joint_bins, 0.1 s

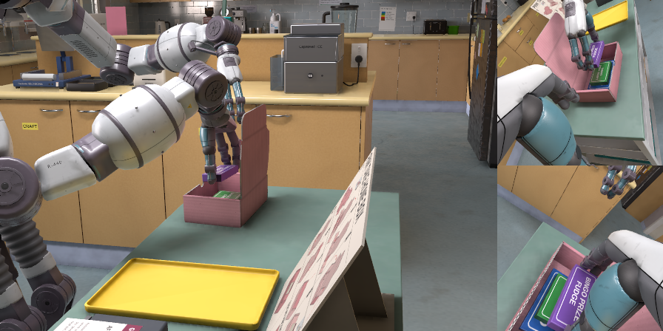R joints 36 20 -32 110 53 -84 -35, 568 15 894, 5 1 -100, 19 98 2, 105, tips 22 -1 155, 30 126 155, 6 124 155. L joints 25 56 -10 115 83 -77 -38, 537 318 977, 0 0 -100, -41 91 0, 119, tips 21 13 152, 30 -130 153, 5 -130 155. Torso joints 540. Base. Camera 820 -1329 1269, -13 96 -26, 99 13 -2

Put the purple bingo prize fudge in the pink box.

127 126 125 122 125 133 125 193 128 128 128 128 128 128 128 128 128 128 128 128 128 128 128 128 255 128 128 128 128 128 128 128 128 128 128 128 128 128
